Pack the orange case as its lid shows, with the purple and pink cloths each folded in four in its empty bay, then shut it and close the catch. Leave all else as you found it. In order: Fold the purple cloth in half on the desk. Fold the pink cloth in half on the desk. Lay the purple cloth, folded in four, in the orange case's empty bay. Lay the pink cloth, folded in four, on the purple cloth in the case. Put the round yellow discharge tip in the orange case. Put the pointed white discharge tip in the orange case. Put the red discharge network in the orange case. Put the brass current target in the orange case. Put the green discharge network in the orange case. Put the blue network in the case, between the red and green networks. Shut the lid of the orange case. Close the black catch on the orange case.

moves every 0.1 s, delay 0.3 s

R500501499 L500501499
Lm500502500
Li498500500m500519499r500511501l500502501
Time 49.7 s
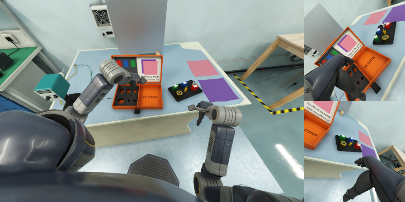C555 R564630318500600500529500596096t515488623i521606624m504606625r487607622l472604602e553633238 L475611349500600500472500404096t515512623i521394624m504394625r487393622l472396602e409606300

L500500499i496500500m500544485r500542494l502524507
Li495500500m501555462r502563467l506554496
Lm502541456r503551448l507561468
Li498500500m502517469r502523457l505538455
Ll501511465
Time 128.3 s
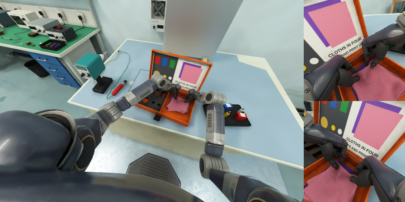C555 R557645354465593507519500598000t514538625i517552626m506545563r490543556l478542551e562629254 L542645361528593476437499423000t516464625i517449626m507455562r490457556l478458551e446612311

Rm500500501
R500500499
R501500499 L500500500
hold
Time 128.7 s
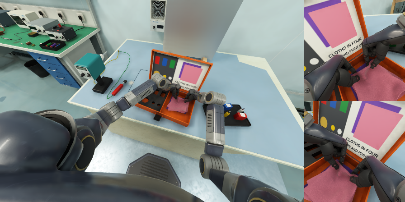C555 R557645354465593507519500598000t514537625i518552626m506545563r490543556l478542551e562629254 L542645361528593477437500422000t516464625i517449626m507455562r490457556l478458551e446612311

hold
Rr499499500 L500501499
hold
R500500499t501509497i500492497m500500501r500499501l500500501 Lt501484494i503516493m500500501r500500501l500500501
R500499499t500496499i498507500m500499505r500500503l501498502 L500499499t499499498i500499499m500501505r500501504
R500497499t500482499i497525501m500499509r501497505l501498505 L500497499t499517500i499478501m500501506r500502508l501502504
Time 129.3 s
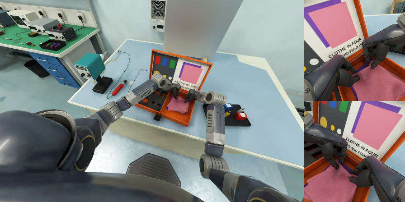C555 R558645354465593507519500598000t515537625i518552626m506545563r490542556l478542551e562629254 L542645362528593477437500422000t516464625i517449626m507455562r490457556l478458551e447612311

R500494499t501478499i498529500m500499509r500499506l501498507 L499493500t499523500i498471500m500502508r500501505l501503507
R499482498i499523498r500499504 L499481498t500522500i499474500m500501507
R498463496r500500502 L498463495t500511499r500500502
R493459485t500497500r500500502l500500502 L493460485i500497500m500499503l500500502e492492507
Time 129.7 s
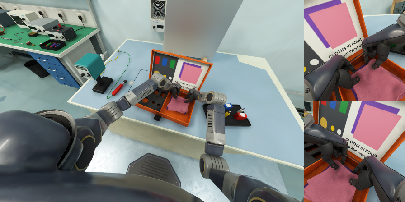C555 R558642354465593507519500598025t515519625i515574626m506543573r490541562l479539557e562628254 L542642362528593477437500422024t515481625i515426626m507457570r490459562l479461557e447612312

R485470469r500500502 L486471469r500500502e484502496
R480482457r500500502 L480483457r500500502e481513485
R478489452i500499500 L477489452t500499500e481518478
R482495462 L482494462e487514482
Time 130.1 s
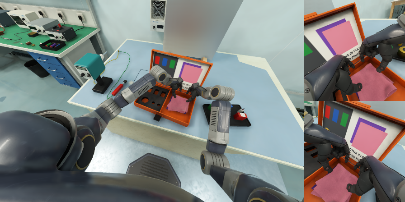C555 R553627345465593508519499598034t515513624i515581625m506543574r490540565l478539560e562628255 L538628352528593477437500422035t515487624i515420626m507456574r490459564l478461559e443610313

R491499482 L492498481r500501501
hold
hold
hold
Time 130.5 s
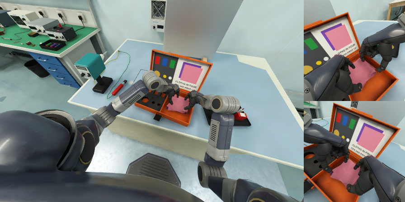C554 R548625333465593508519499598034t515513624i515580625m506543574r490540566l478539560e559631247 L532625340528593478437500422034t515487624i515420626m507456574r490459566l478461559e437616306

Rt500499500i500502500m500500501 L500500499501500500500
Rt500494501i501508501m499501512
Rt500485501i504513501m498515535
Rt500479499i507520499m499537546
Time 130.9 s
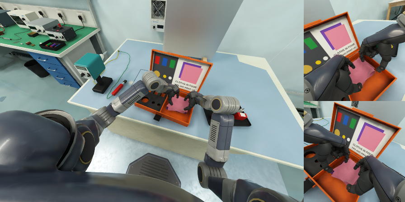C555 R548625333465593507519500598035t515513625i515581625m506543575r490540566l478539560e559631247 L532625340528593478437500422034t515486624i515420626m507456574r490460566l478461559e437616306

Rt500481497i506515499m501557536
Ri505510498m502547516
Rt500495499i502505499m502528502
hold
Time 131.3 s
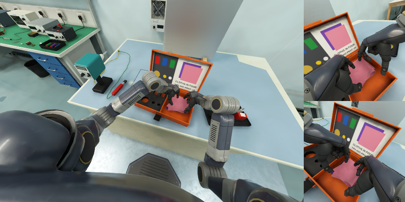C555 R548625333465593507519500598082t515493624i521601625m505578623r490540566l478539560e559631247 L532625340528593478437500422034t515486624i515420626m507456574r490460566l478461559e437616306

hold
hold
R512501498499501498500t500508501i500492501m500491500 L479499494501500502500
R524502497499503497500t500513501i500488501m500487500 L458498490503501504500
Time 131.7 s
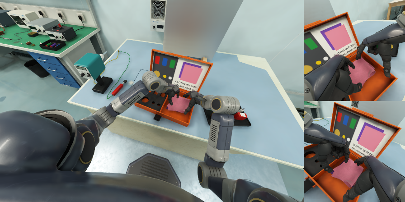C555 R548625333465593507519500598096t515488623i524606624m507606625r490540566l478539560e559631247 L532625340528593478437500422034t515486624i515420626m507456574r490460566l478461559e437616306

R528503497499503496500t500515501i500487500m500487500 L451497488504501504500
R529504497498503496500t500513500i500488500m500488500 L451497488503501504500e476508474
R530503498498503496500t500513500i500488500m500488500 L451498489503501504500e477506473
R529503498499503496500t500513500i500487500m500488500 L451498489503501505500
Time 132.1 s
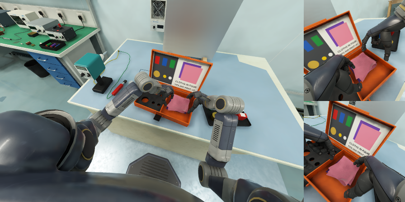C555 R558626332470595507523500597075t515502624i523592625m507592625r490540566l479539560e560631247 L515624337524595482436501423034t515486624i515420626m507456574r490460566l478461559e430619298

R529504497499503495500t500513500i500488500m500488500 L451497488503501505500
R529503497499503495500t500510500i500489500m500489500 L451497488503501505500
R529503497499503496500t500502500i500499500m500499500 L451498488503501505500
R528504497498503496500t500499500i500498500m500498500 L451498488503501505500
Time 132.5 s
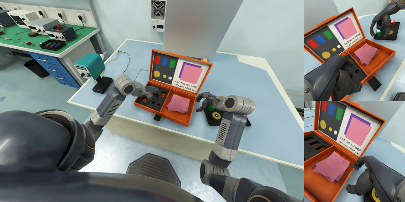C555 R571627331476597506527501596044t515518624i523576625m507577625r490540566l479539560e562630248 L494622332518597486436501423034t515486624i515420626m507456574r490460566l478461559e422623285

R528503497498503496500t500500499i500499500 L451498488503501505500e492503471
R529503497499503495500t500508499i500494499m499494499r500500499l500500498 L451497488503501505500e493501473
R529503498499503495500t500501500i500499500m499500500r500500501l501500500 L451497488503501505500e495501475
R528503498499503496500t500506500i500497500m500497500r500500499l500500499 L451498489503501505500e496500477
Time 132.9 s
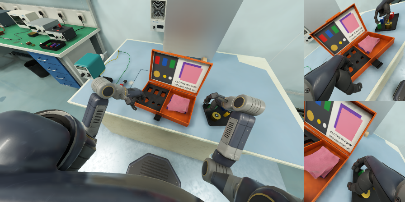C555 R583628330481598504531502595040t515519624i523574625m507574625r490540566l479539560e565630250 L475621329512599491435501424034t515486624i515420626m507456574r490460566l478461559e419626271

R528503497499503496500t500499501i500501501m500500501r500500501l500500501 L451498489503501504500e496499479
R529504497499503495500t500505500i500498500m500497500r500500499l500500499 L451498488503501504500e495498481
R529504498499503495500t500498500i500501500m500501500r500500501l500500501 L451498488503501505500
R529503498499503496500m500501500 L455498489503501505500e498499489
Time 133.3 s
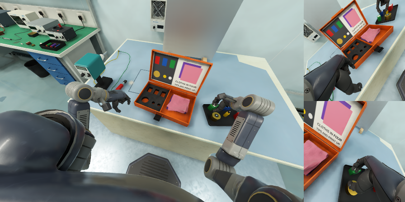C555 R596629329488599503535501594032t515524624i523571625m506571625r490540565l478539559e567629251 L453620324506600496434501425034t515486624i515420626m507456574r490460566l478461559e418626260

R529503497499503496500 L473499493e501500496
R529504497499503496500 L491500497
R529504498498503496500 L499501500
R526503498498503496500
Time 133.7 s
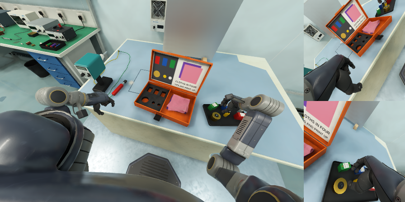C555 R609631329494600502539501592034t515523624i523571625m506571625r490540566l478539560e571627252 L436619320501600500433500425034t515486624i515420626m507456574r490460566l478461559e418626255

R516502498500502497500
hold
hold
L500501499
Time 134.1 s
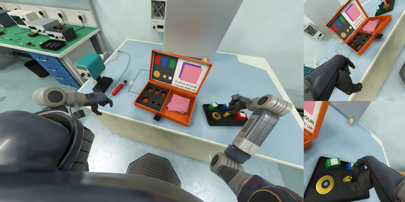C555 R620632328500600500543500590034t515522624i523571625m506572625r490540566l478539560e574626253 L435619320500600500433500425034t515486624i515420626m507456574r490460566l478461559e417626255

hold
hold
R500516500t500504500i500495500m500495500
R501530500500499500500
R501530499t500504500i500495500m500495500
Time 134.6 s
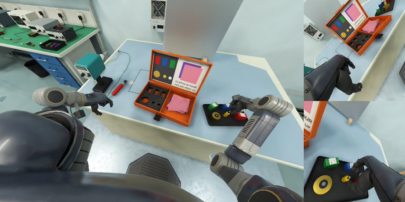C555 R620632328500600500543500590034t515522624i523571625m506571625r490540566l478539560e574626253 L435619320500600500433500425034t515486624i515420626m507456574r490460566l478461559e418626255

R500521499t500504500i500495500m500495500
R500512499i500495500m500495500
Rt500503500i500495500m500495500
Rt500504500i500495500m500495500
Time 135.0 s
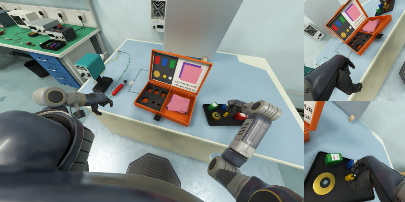C555 R620643328500600500542500591024t515527624i523565625m506565625r490540566l478539560e570628249 L435619320500600500433500425034t515486624i515420626m507456574r490460566l478461559e417626255

Ri500495500m500495500
Rt500501500i500495500m500495500
Rt500503499i500498499m500498499
Rt501509498i499497499m500497498r500500498l501500498
